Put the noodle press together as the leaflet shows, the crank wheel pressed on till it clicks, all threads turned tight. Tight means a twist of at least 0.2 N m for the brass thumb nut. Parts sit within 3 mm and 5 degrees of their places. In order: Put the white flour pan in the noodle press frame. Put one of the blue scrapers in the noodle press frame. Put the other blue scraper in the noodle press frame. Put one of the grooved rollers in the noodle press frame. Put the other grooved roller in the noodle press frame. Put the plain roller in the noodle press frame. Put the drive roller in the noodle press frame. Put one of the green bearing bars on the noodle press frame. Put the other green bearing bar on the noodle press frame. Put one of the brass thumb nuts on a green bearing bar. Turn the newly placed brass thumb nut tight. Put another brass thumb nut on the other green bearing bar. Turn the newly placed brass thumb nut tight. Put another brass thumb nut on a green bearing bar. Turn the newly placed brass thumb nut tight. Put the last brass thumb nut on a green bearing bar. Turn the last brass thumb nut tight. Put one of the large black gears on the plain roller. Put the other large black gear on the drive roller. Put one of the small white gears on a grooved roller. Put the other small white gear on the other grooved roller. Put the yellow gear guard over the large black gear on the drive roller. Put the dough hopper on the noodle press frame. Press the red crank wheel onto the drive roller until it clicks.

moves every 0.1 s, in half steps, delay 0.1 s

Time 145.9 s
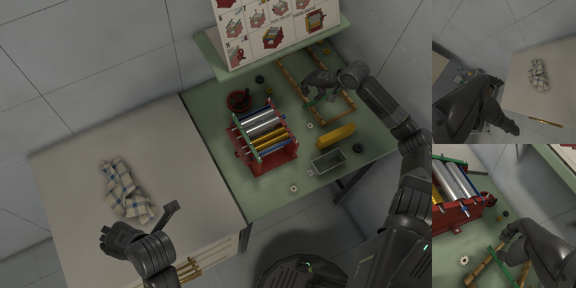C566 R579804435500600499424501565022t515528624i524565625m506565625r490541566l479539559e650781370 L442738291500600500589500455096t515512623i521394624m504394625r487393622l472396602e483737220

R591558557503552497500
R566560539501542497500
R540554524501530497500
R516534508
R504514500500506500500
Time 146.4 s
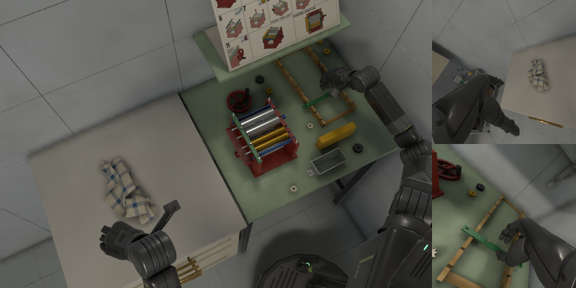C566 R597817446501600500452500588022t515528624i524565625m506565625r490541566l479539559e652787363 L442738291500600500589500455096t515512623i521394624m504394625r487393622l472396602e483737220

hold
R501498497500500500500
R501498497
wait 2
R498506496502500499500
R498516494
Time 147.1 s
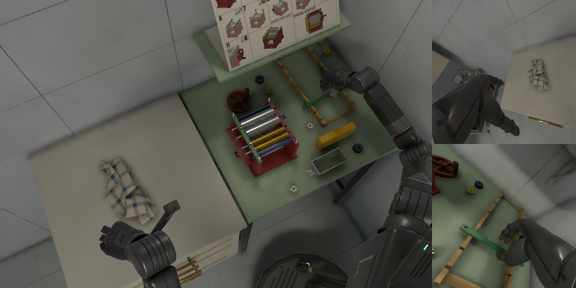C566 R597818446501600500452500588022t515528624i524565625m506565625r490541566l479539559e652788363 L442738291500600500589500455096t515512623i521394624m504394625r487393622l472396602e483737220

R498522494
R500522496
R501520497
R501520497
R499512498
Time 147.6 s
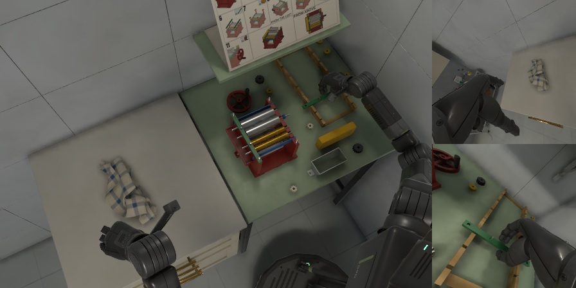C566 R597824446501600501452500588022t515528624i524565625m506565625r490541566l479539559e652790361 L442738291500600500589500455096t515512623i521394624m504394625r487393622l472396602e483737220

R499504498
hold
hold
Rt500505500i500496500m500496500
hold
Rt500505500i500495500m500496500
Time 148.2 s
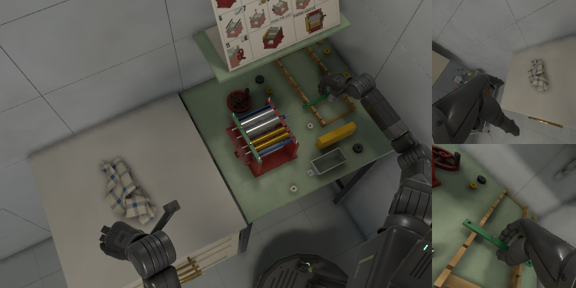C566 R597825446501600501452500588018t515531625i524563625m506563625r490541566l479539559e651790361 L442738291500600500589500455096t515512623i521394624m504394625r487393622l472396602e483737220

Rt500504500i500495500m500496500
Rm500496500
Rt502517494i499493497m500493497r500500499l500500499
Rt504534484i497485494m499487493r500500497l501500497
Rt505535482i497484493m499486492
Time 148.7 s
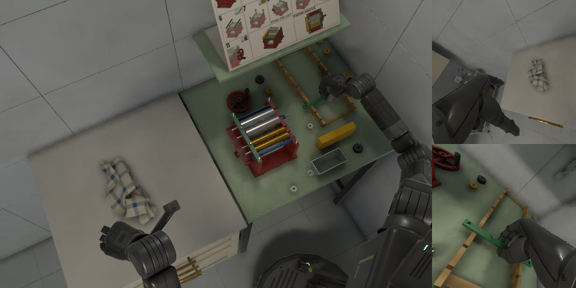C566 R597825446501600501452500588009t515535624i524559625m506559625r490540565l478539559e651790361 L442738291500600500589500455096t515512623i521394624m504394625r487393622l472396602e483737220

R501492497t504532484m499485492r500500497l501501497
R501486497t504530486m500485493r500500497l501501498
R499482498t503528487i497484494m500486493l500500498
R499482498t503526488i497485494m500487494r500500497l500500498
R499484498t503523490i498487495m499488495l500500498
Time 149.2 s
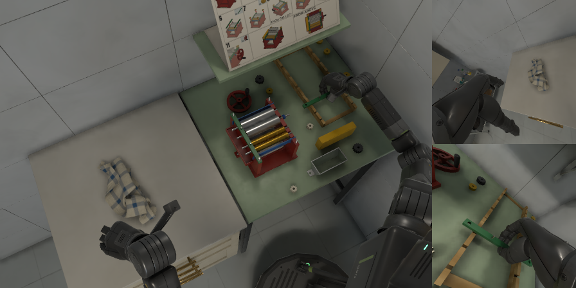C566 R597824446501600501453500588008t515537624i524559625m506560625r490540561l479540555e652790361 L442738291500600500589500455096t515512623i521394624m504394625r487393622l472396602e483737220

Rt502521491i498488495m499489495r500501497l500501498
R501494497t502520492i498489496m499490495l500501498
Rt502519493m499490496r500501498
Rt502520492l500501499
Rt502522491i499488496m500490495r499501499
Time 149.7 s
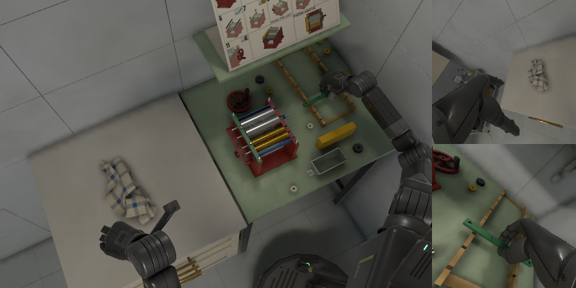C566 R597822446501600501452500588009t515536624i523559625m506559625r490541557l479541552e652789361 L442738291500600500589500455096t515512623i521394624m504394625r487393622l472396602e483737220

hold
Rm500489495r499501499
Rm499489495r500501499
R501494497
R498484494501496502500t503521492i497489496
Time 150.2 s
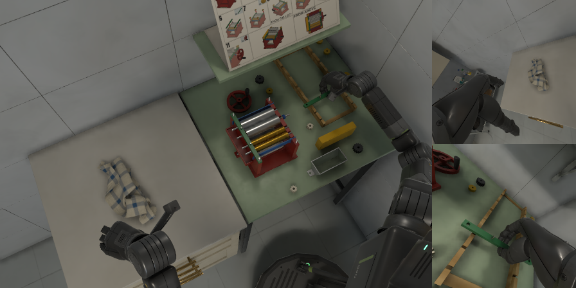C566 R597822446501600501452500588008t515536624i525559625m507560625r490543556l478542551e652789361 L442738291500600500589500455096t515512623i521394624m504394625r487393622l472396602e483737220

R492472492501488502500
R486462486500480500500
R478454479502472499500
R468448470500466500500
R459444463501460502500
